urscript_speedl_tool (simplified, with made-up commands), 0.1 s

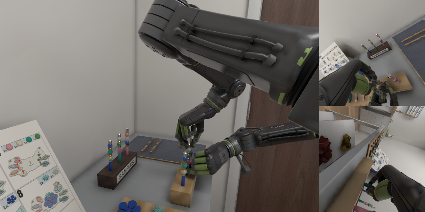R 104 334 585, -89 37 27, -29 0 -96, 0, tips 16 36 124, 17 56 126, 7 45 63, -10 43 56, -22 42 51. L 103 248 587, -1 100 0, 100 1 -5, 3, tips 15 -36 124, 24 -53 125, 6 -56 125, -10 -42 57, -22 -41 51. Base. Camera 404, 1 21 98, 100 -3 0

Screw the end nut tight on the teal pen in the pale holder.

right: speedl(in_tool([-0.001, 0.004, 0.000, 0.00, 0.00, 0.00]), a=5)
right: rq_move(255)
right: set_thumb([0.000, 0.000, 0.000])
right: set_index([0.000, 0.000, 0.000])
right: set_middle([0.000, 0.000, 0.000])
right: set_ring([0.000, 0.000, 0.000])
right: set_little([0.000, 0.000, 0.000])
left: speedl(in_tool([-0.005, -0.003, 0.002, 0.00, 0.02, 2.05]), a=5)
left: rq_move(255)
left: set_thumb([0.000, 0.000, 0.000])
left: set_index([0.000, 0.000, 0.000])
left: set_middle([0.000, 0.000, 0.000])
left: set_ring([0.000, 0.000, 0.000])
left: set_little([0.000, 0.000, 0.000])
set_base([0.000, 0.000, 0.00])
